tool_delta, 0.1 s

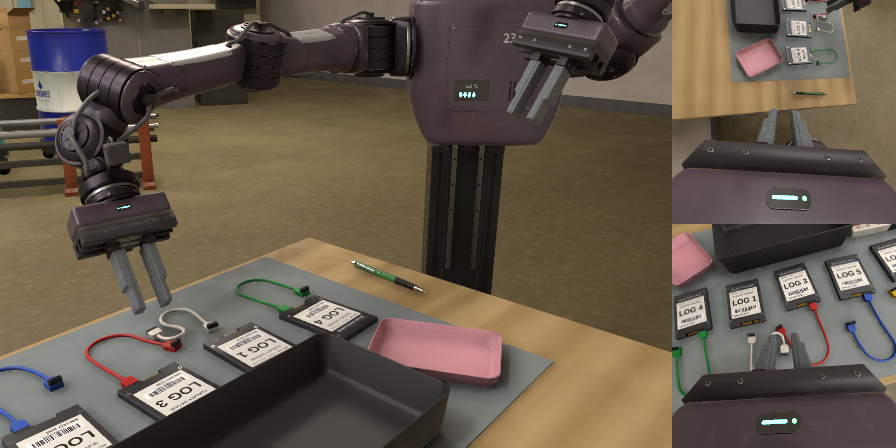R -211 319 654, 41 74 -53, -79 0 -62, 20. L 240 129 799, -48 84 -26, -62 -11 77, 20. Camera 1222, 0 33 94, 100 0 0

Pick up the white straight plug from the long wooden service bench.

R498500502 L500500500
